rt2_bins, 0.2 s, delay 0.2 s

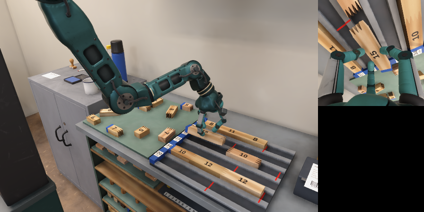R 486 -177 79, -1 1 -100, -52 85 1, 39, tips 0 -26 151, 28 16 152, -22 12 150. Base. Camera -180 -561 579, 64 61 -46, 67 -74 -5

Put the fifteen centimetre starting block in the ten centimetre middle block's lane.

0 128 127 127 128 128 128 213 128 128 128 128 128 128 128 128 128 128 128 128
